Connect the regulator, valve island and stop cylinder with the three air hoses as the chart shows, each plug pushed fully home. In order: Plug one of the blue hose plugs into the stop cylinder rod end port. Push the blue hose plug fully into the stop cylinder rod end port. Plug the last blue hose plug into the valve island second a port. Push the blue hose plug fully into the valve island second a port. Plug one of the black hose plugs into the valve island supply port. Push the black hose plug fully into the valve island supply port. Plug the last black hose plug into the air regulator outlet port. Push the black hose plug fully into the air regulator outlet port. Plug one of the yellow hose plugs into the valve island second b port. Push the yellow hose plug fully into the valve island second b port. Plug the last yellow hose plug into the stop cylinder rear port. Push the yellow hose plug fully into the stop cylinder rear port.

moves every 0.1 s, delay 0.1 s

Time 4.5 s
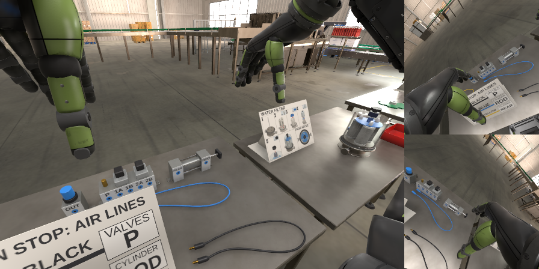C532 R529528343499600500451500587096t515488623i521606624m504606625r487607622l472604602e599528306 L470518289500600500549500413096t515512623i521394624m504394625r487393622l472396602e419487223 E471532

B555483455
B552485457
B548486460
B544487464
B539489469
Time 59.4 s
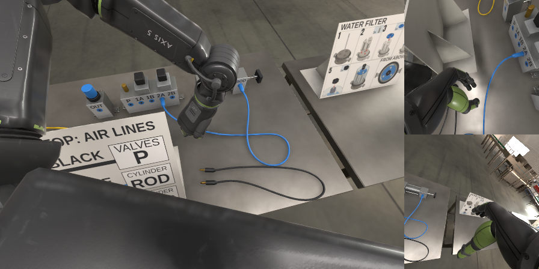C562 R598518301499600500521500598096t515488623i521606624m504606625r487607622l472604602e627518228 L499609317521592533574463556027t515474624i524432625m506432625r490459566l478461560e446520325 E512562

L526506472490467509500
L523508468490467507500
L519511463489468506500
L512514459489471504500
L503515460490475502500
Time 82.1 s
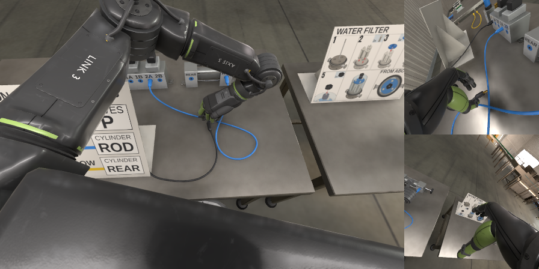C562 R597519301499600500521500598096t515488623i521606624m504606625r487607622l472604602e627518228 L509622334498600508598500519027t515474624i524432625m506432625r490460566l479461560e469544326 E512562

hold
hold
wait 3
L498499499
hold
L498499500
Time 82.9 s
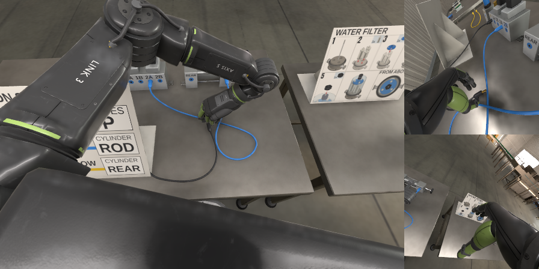C562 R597520301499600500521500598096t515488623i521606624m504606625r487607622l472604602e627518228 L509625334498600508598500519027t515474624i524432625m506432625r490460566l479461560e468547326 E512562

hold
hold
hold
L496505496500499500500t500496499m500501499
L494512494500498500500t501486497i499505499m500506498r500500498l500499498
L493518493500498499500t500494499i500501500m500502500r500500499l500500499
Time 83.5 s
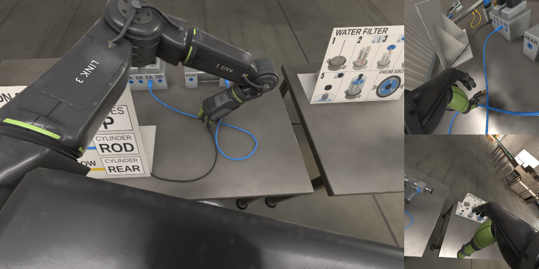C562 R597520301499600500521500598096t515488623i521606624m504606625r487607622l472604602e627518228 L508626334498600508598500519026t515474624i524432625m506432625r490460566l479461560e468547326 E512562

L493520494500498499500t501486496i499507498m500506498r500500498l500499498
L494518496t500507502i500499501m500498502r500500501l500500501
L495513497i500499501m500498501
L496509498
L497506499
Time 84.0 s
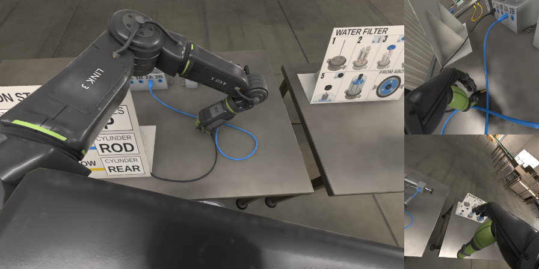C562 R597520301499600500521500598096t515488623i521606624m504606625r487607622l472604602e627518228 L505635332499600508598500522018t516468624i523435625m506435625r490460566l479461559e467553327 E512562

L498503499
hold
hold
hold
L499501499
L499502499
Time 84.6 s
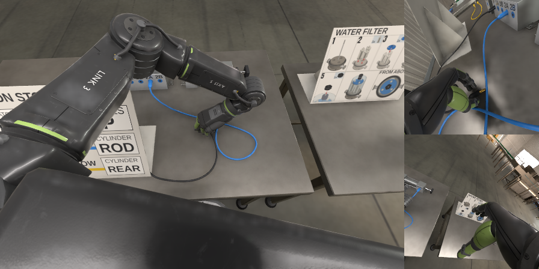C562 R597520301499600500521500598096t515488623i521606624m504606625r487607622l472604602e627518228 L505637332499600508598500522023t515472625i523434625m506434625r490460566l479461559e466554326 E512562

L499499499
Lm500500501
hold
hold
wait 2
Lt500494500i500505500m500505500
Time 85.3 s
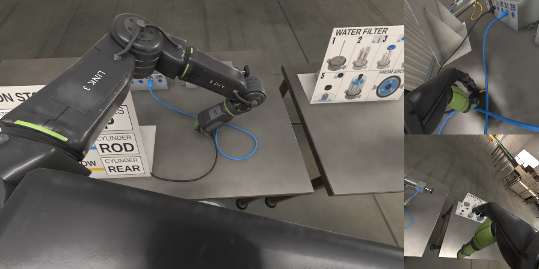C562 R597520301499600500521500598096t515488623i521606624m504606625r487607622l472604602e627518228 L505637332498600508598500522023t515472625i523434625m506434625r490460566l479461559e466554327 E512562

hold
Lt500494500i500505500m500505500
Lt500495500i500505500m500505500
Lt499500500i500505500m500505500
Lt500495498i500502499m500501499
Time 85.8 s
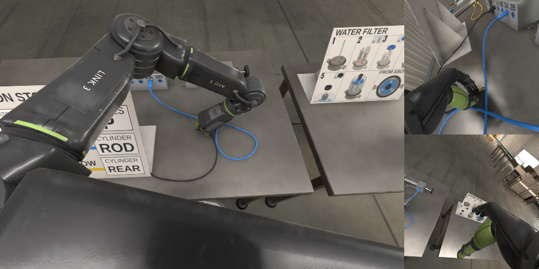C562 R597520301499600500521500598096t515488623i521606624m504606625r487607622l472604602e627518228 L505637332498600508598500522012t515467625i524440626m506440625r490460566l479461559e466554327 E512562

Lt501486496i499505498m499504498r500500498l500500498
Lt502478492i499507497m499506496r500500497
Lt502477491i498510496m499509496l501500497
L499499499i498511496m500510496r500500497
Lt502479492r500500497l501499498
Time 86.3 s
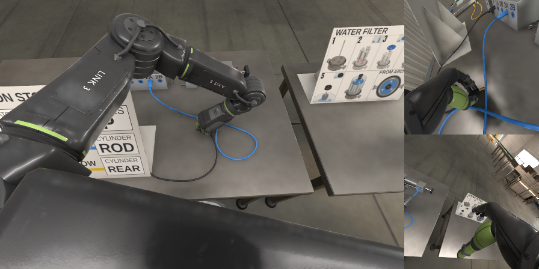C562 R597520301499600500521500598096t515488623i521606624m504606625r487607622l472604602e627518228 L505637332499600508598500522009t515465624i524440625m506440625r490460563l479461557e466554326 E512562

Ll500500498
Lr500500497l500500498
hold
Lm499510495r500500497l500499498
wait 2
L499495499r499499498l500499498
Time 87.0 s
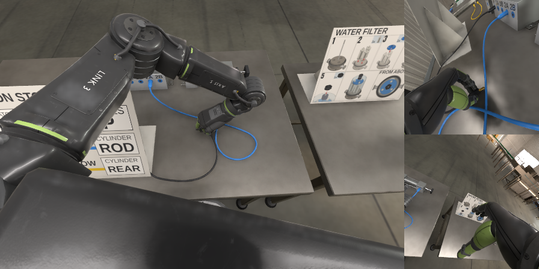C562 R597520301499600500521500598096t515488623i521606624m504606625r487607622l472604602e627518228 L505637332499600508598500522009t515465624i524440625m506441625r491460558l479460553e466554326 E512562

L499490500
L497483501
L493479501r500498499l500499499
L485477505500500499500
L476477510500501498500
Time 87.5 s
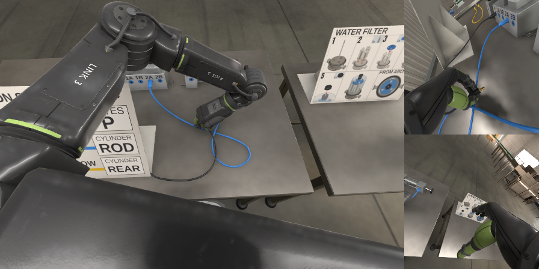C562 R597520301499600500521500598096t515488623i521606624m504606625r487607622l472604602e627518228 L503630332499600508598499522009t515465624i524440625m506441625r490458556l478458551e464550327 E512562

L466480515501502496500
L458485519501502495500
L453488521500502495500
L452488522500502495500
L452488522501502495500
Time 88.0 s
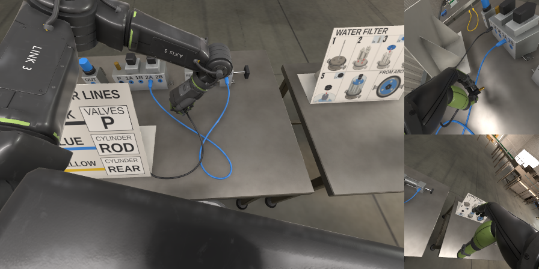C562 R597520301499600500521500598096t515488623i521606624m504606625r487607622l472604602e627518228 L483621343508599509598491518009t515465624i524440625m506441625r490457556l478458551e442541329 E512562

L451488522501502495500
L451490521500502495500
L449491519500502495500
L447493517501502495500e456494479
L444497514501502496500
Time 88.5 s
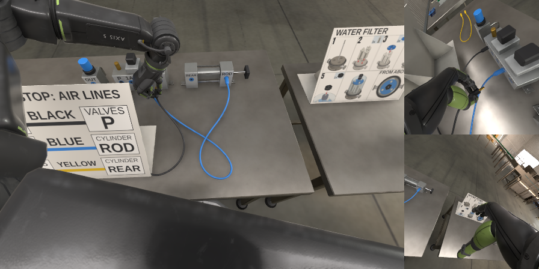C562 R598520301499600501521500598096t515488623i521606624m504606625r487607622l472604602e628518228 L457616355518598510597481514009t515465624i524440625m506441625r490457556l478458551e414536322 E512562

L442501510500502496500
L439503507500501496500
L438505506501501496500
L438506506501501496500
L438506506501501496500
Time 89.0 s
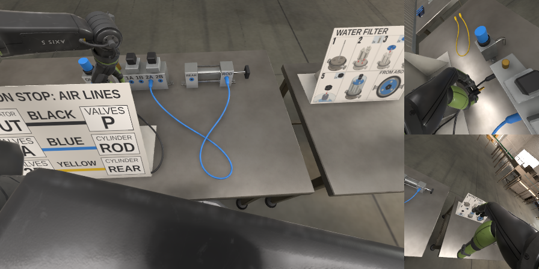C562 R598519301499600501521500598096t515488623i521606624m504606625r487607622l472604602e628518228 L424617360527596510595472511009t515465624i524440625m506441625r490457556l478458551e391538306 E512562

L440506505500501497500
L447508505500501497500
L457510505500501498500
L471512505501501499500
L482512504
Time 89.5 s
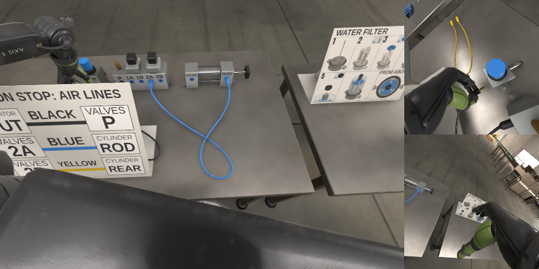C562 R598519301500600501521500598096t515488623i521606624m504606625r487607622l472604602e628518228 L396622364533594509594466510009t515465624i524440625m506441625r490457556l478458551e380543294 E512562

L492509502500500500500
L498506501500500500500
L501503500
L501500499
hold
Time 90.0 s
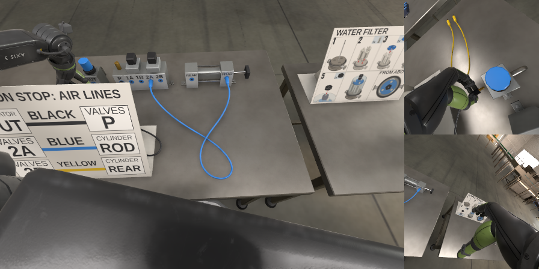C562 R598519301500600500521500598096t515488623i521606624m504606625r487607622l472604602e628518228 L393627365533594509594466509009t515465624i524440625m506441625r490457556l478458551e380545294 E512562

hold
hold
hold
L501499499
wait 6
Lt503479492
hold
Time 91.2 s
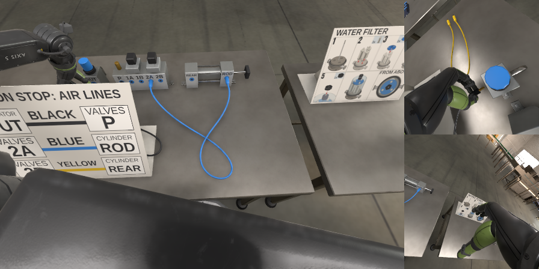C562 R598519301500600500521500598096t515488623i521606624m504606625r487607622l472604602e628518228 L393627365533594509594466509009t515465624i524440625m506441625r490457556l478458551e381545294 E512562

L501498500500501500500
L501498502501503500500
L500498504501504500500
L500498505501504499500
L500498506501503499500
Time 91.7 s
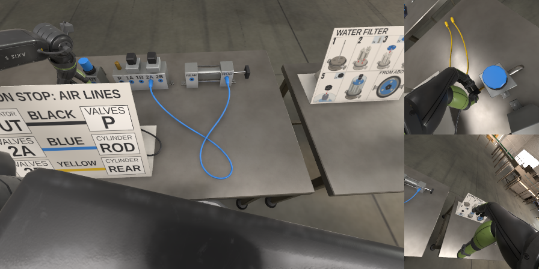C562 R598519301500600500521500598096t515488623i521606624m504606625r487607622l472604602e628518228 L393627367534594509594466506009t516465624i524440625m506441625r490457556l478458551e381545295 E512562

L500498505
hold
L500499500
hold
hold
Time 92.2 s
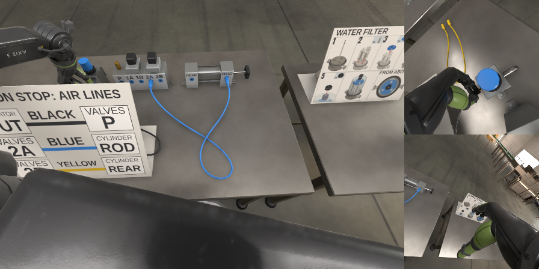C562 R598519301500600500521500598096t515488623i521606624m504606625r487607622l472604602e628518228 L393627369535593509594465503009t516465624i524440625m506441625r490457556l478458551e382545296 E512562

hold
L500498502
L501498504
L501498505
L501498506
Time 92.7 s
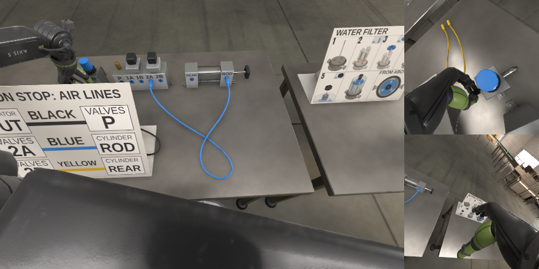C562 R598519301500600501521500598096t515488623i521606624m504606625r487607622l472604602e628518228 L393626370535593508594465503009t516465624i523441625m506441625r490457556l478458551e382545297 E512562

L501498507
L501498508
hold
hold
hold
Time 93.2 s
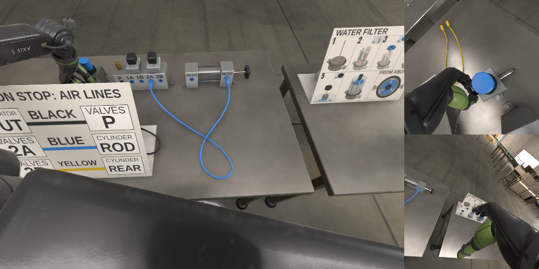C562 R598519301500600501521500598096t515488623i521606624m504606625r487607622l472604602e628518229 L393627372534594508594465503009t515465624i523441625m506441625r490457556l478458551e384545299 E512562

L501498500t502489497i499506498m500505498
L501498496t499500500i500501500m500501500
L501499495501500500500t499502500i500498500m500498500
L501500495501499500500t499504500i500496500m500496500
L502501493501499500500
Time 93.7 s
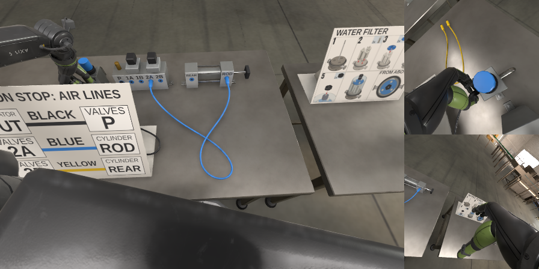C562 R598519301500600500521500598096t515488623i521606624m504606625r487607622l472604602e628518228 L394627370534593509594465503013t515467625i523439626m506439625r490457556l478458551e383545297 E512562

L502501492502498501500m500497500
L501500493t500502500m500499500r500500503l500502503
L500500495501499500500r500501503l500501503
Lr500502507l501502506
Lr500501504l501501503
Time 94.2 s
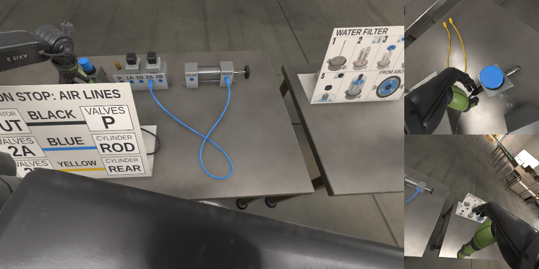C562 R598519301500600501521500598096t515488623i521606624m504606625r487607622l472604602e628518228 L394627368534593512594466505019t515470624i523436625m507436625r490458558l478459553e381545295 E512562

Lm500499500r500500504
Lr500500502l500500502
Lt500494500i500505500m500504500r500501504l500501504
hold
Li500506500
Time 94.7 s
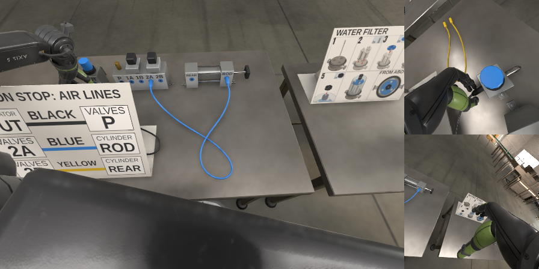C562 R598519301500600500521500598096t515488623i521606624m504606625r487607622l472604602e628518228 L394628368534593512594466505015t515468625i523438626m507438625r490460565l478461559e381545294 E512562

Lt501500500m500505500
Li500501499
Lm500505500
Lm500505500
Lm500505500
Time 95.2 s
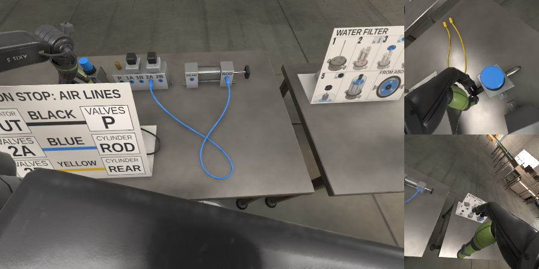C562 R598519301500600500521500598096t515488623i521606624m504606625r487607622l472604602e628518228 L394628368534593512594466505011t515468625i524440625m507444625r490460566l478461560e381545294 E512562

Lt500497499m499500500
L501498502t502481494i499508498m499507496r500500498l501499498
L501498504t504466485i497515494m499514491r500500497
L501498504t507456475i496522490m498520487l501500497
Lt508454472i496523489m497522486r500500497l501500497
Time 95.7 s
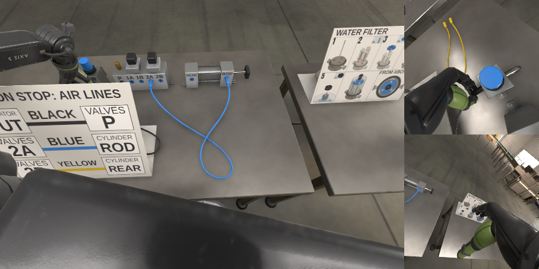C562 R598519301500600501521500598096t515488623i521606624m504606625r487607622l472604602e628518229 L394628368534594512594466505006t514465624i523442625m509446625r490460564l479460558e381545295 E512562

Lr500500497
Lr500500497l500500498
Lt509455472i495523489r500500497l500500498
hold
L501497505m498522486r500499497l500499498
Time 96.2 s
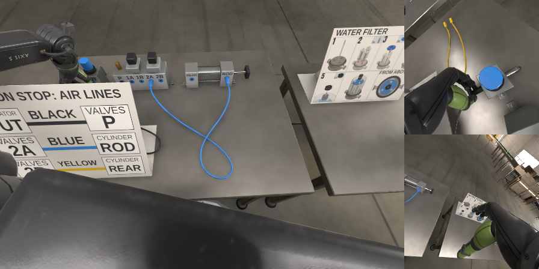C562 R598519301500600501521500598096t515488623i521606624m504606625r487607622l472604602e628518229 L394628368533594512594466505004t513463623i525442625m506447624r490460560l479461554e381545296 E512562

L502496507
L503496510
L503496512t509455472m498522486r499499498l500499498
L504495514
L503495515
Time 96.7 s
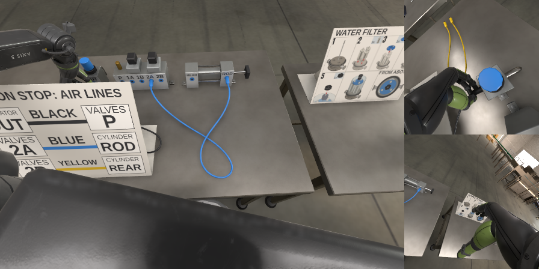C562 R598519301500600501521499598096t515488623i521606624m504606625r487607622l472604602e628518229 L394628370533594511594466506003t513463623i526442625m506447624r490459557l478459552e382545298 E512562

Li493523489r500498499
hold
hold
L503497511
L502496509t509456474i496524489
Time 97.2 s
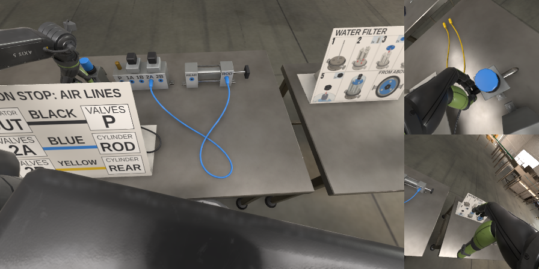C562 R598519301500600501521499598096t515488623i521606624m504606625r487607622l472604602e628518229 L394628371533594511594466506003t512463623i523441625m506447624r490457556l478459551e383545299 E512562

L502496504t507465482i497518492m499515491r500501502l500500501
L501497499t504488496i499505498m500500498r500502507l501501505
L501498499t502506501i500496500m500490501r500502506l501502505
L500498499501500500500t502508501i501495500m500489501r500501508l501502507
Lt502509501i501496500m500490501
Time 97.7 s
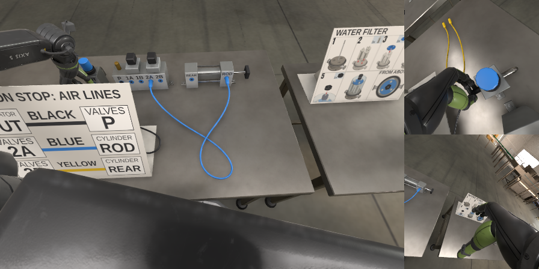C562 R598519301500600500521500598096t515488623i521606624m504606625r487607622l472604602e628518228 L394627369534593512594466505010t513465624i523438625m506441625r490459562l479460556e382545296 E512562

L500499498m500495500r500501503l500500503
Lt500502500m500499500r500500501
Lt500499500m500501500
Li500501500
Lm500501500
L500499499
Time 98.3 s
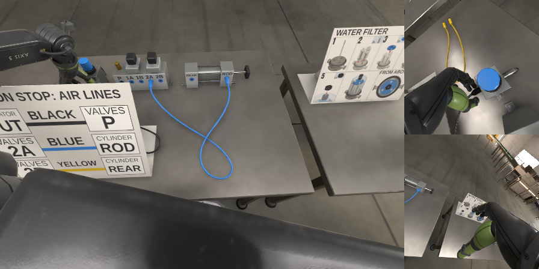C562 R598519301500600500521500598096t515488623i521606624m504606625r487607622l472604602e628518228 L394627369534593513594466505020t515470625i524436625m506435625r490460566l479461560e381545295 E512562

Rr500499500
Ri501500500m501500500r500480501l501492504
Ri502500500m502500500r501448487l503463506
Rr502437457l507439486
Ri502500500r502458447l506446460
Rr502485460l505473455
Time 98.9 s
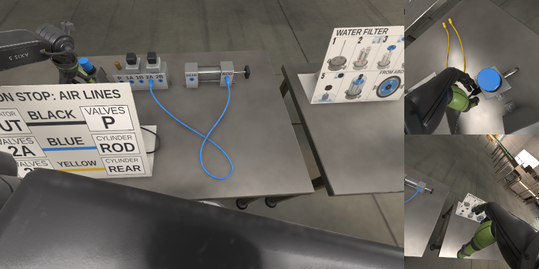C562 R598519301500600500521500598096t515488623i523606624m506606625r489545595l476552600e628518228 L394627369534593513594466505020t515470625i524436625m506436625r490460566l479461560e381545295 E512562

Rr501499487l501496473
Rr500500498l500500491
Rr500500498
Rr500500498l500500498 L499496498
Rr500500498 L499493497
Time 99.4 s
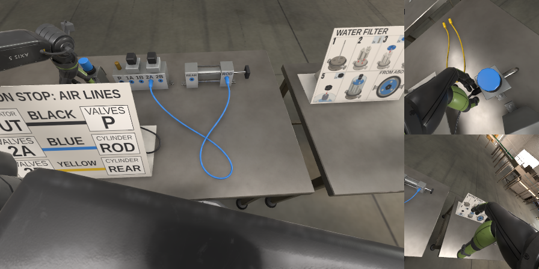C562 R598519301500600500521500598096t515488623i524605624m506606625r490540568l479538563e628518228 L394627369534593512594466505020t515470625i524436625m506436625r490460566l479461560e381545295 E512562

Rr500500498l500500498 L498488495
Rl500500498 L498482492
L502474489500503500500
L508467487500507500500
L517461484500512501500
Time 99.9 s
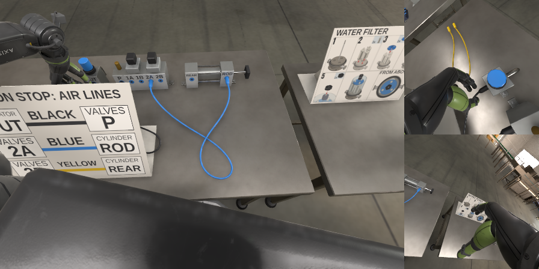C562 R598519301500600500521500598096t515488623i524605624m506606625r490540566l478539560e628518228 L394618365534593512594466502020t515470625i524436625m506436625r490460566l479461560e378544290 E512562

L526457481500517501500
L533455479500521501500
L538454478500523502500
L540454477500525502500
L540454476499525502500e500490498
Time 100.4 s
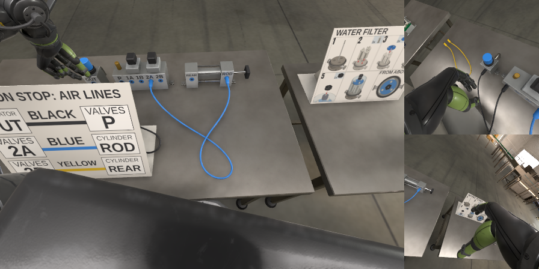C562 R598519301500600500521500598096t515488623i524605624m506606625r490540566l478539560e628518228 L410594354533595500590469468020t515470625i524436625m506436625r490460566l479461560e374542282 E512562

L540454476499525501500e502487502
L540454476500525501500e504486505
L541454476500525501500
L540455476500525501500
L536459478500523501500
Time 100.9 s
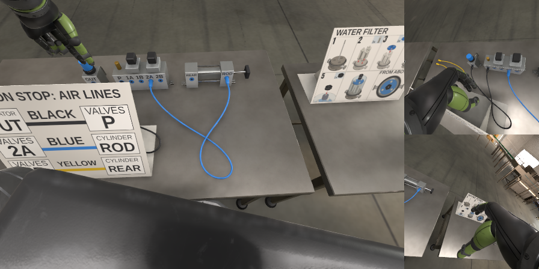C562 R598519301500600500521500598096t515488623i524605624m506606625r490540566l478539560e628518228 L431569341526596487566473430020t515470625i524436625m506436625r490460566l479461560e375536283 E512562

L531465481500519501500
L523474486500514500500
L514484491500509500500
L506492495
L501497498
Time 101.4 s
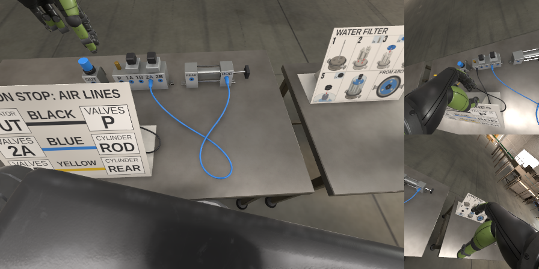C562 R598519301500600500521500598096t515488623i524605624m506606625r490540566l478539560e628518228 L443555333519596482546475415020t515470625i524436625m506436625r490460566l479461560e379527288 E512562

hold
hold
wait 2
B500502501
B501506505
B503513510
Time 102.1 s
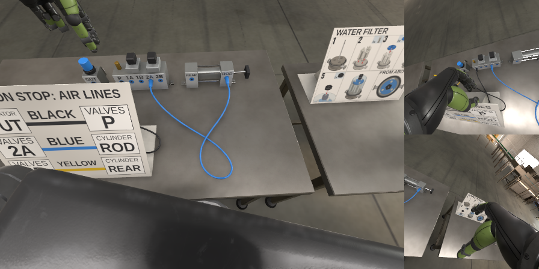C562 R598519301499600500521500598096t515488623i524605624m506606625r490540566l478539560e627518228 L443555333520596482546474415020t515470625i524436625m506436625r490460566l479461560e379527288 E512562

B504520516
B505526521
B507532526
B508539530
B508544534
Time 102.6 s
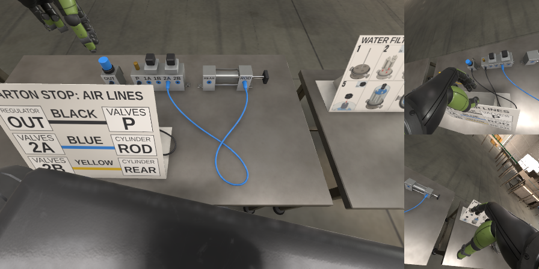C562 R597519301499600501521500598096t515488623i524605624m506606625r490540566l478539560e627518229 L443555333520596482546474415020t515470625i524436625m506436625r490460566l479461560e379527288 E512562

B509549538
B510553541
B510556544
B510559547
B511562549
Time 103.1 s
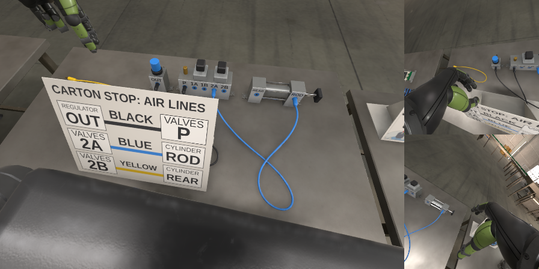C562 R598519301499600500521500598096t515488623i524605624m506606625r490540566l478539560e627518228 L443555333520596481546474415020t515470625i524436625m506436625r490460566l479461560e379527288 E512562

B511564550
B511565551
B511565551
B511564550
B511563549
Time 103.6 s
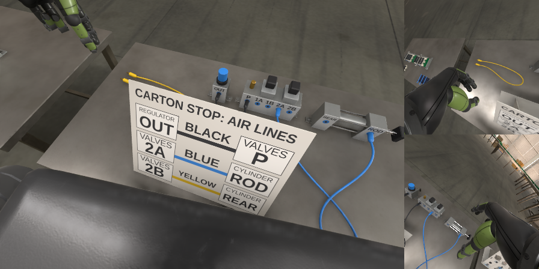C562 R598519301499600500521500598096t515488623i524605624m506606625r490540566l478539560e628518228 L443555333520596481546474415020t515470625i524436625m506436625r490460566l479461560e379527288 E512562

L501499498500501500500 B510561548
B510558546
B510555543
L501498498 B509551540
B508546536
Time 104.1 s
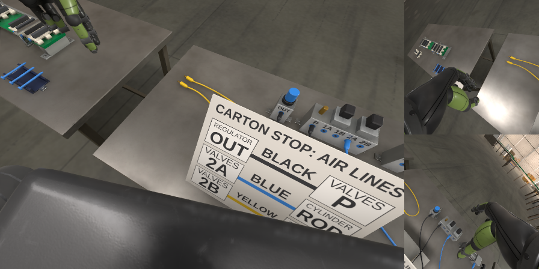C562 R598519301500600500521500598096t515488623i524605624m506606625r490540566l478539560e628518228 L444555333520596481545474414020t515470625i524436625m506436625r490460566l479461560e380527288 E512562

B508540532
B507535527
B506529523
B505523518
B503516513
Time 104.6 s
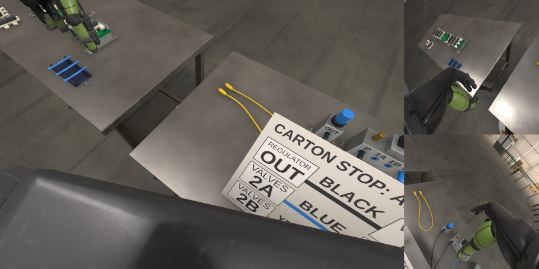C562 R598519301500600500521500598096t515488623i524605624m506606625r490540566l478539560e629518228 L444555333520596481545474414020t515470625i524436625m506436625r490460566l479461560e381527288 E512562

B502510507
hold
hold
hold
hold
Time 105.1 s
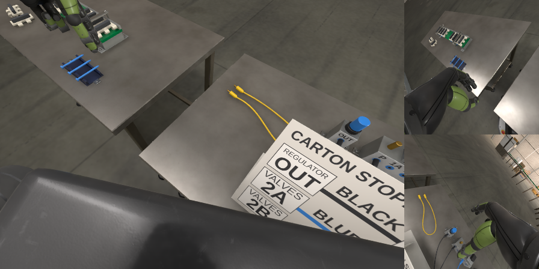C562 R598519301500600500521500598096t515488623i524605624m506606625r490540566l478539560e628518228 L444555333520596481545474414020t515470625i524436625m506436625r490460566l479461560e380527288 E512562

hold
hold
hold
hold
hold
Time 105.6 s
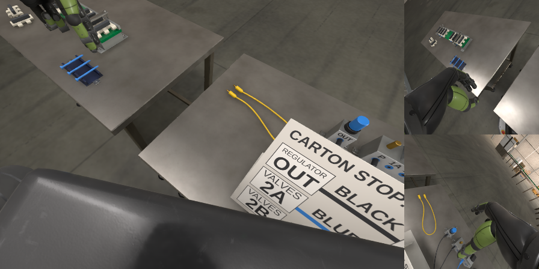C562 R598519301500600500521500598096t515488623i524605624m506606625r490540566l478539560e628518228 L444555333520596481545474414020t515470625i524436625m506436625r490460566l479461560e380527288 E512562

E496499
E477493
E446485
E414476
E395470
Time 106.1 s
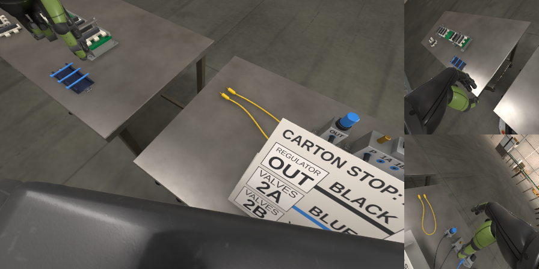C560 R592520309499600500512500599096t515488623i524605624m506606625r490540566l478539560e628519239 L435556327521596483552474419020t515470625i524436625m506436625r490460566l479461560e375527277 E507561

E395470
E414475
E447485
hold
hold
